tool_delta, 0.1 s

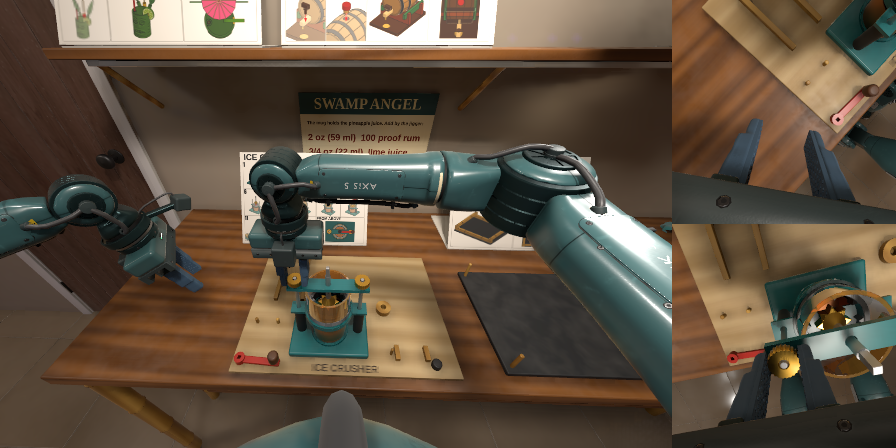R -77 350 293, 0 100 0, 100 0 -3, 27. L -280 366 312, 30 94 16, 47 0 -88, 41. Base. Camera 550, 0 61 80, 100 0 0

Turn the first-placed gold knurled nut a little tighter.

R501501500500500501513 L500500500 B500500500
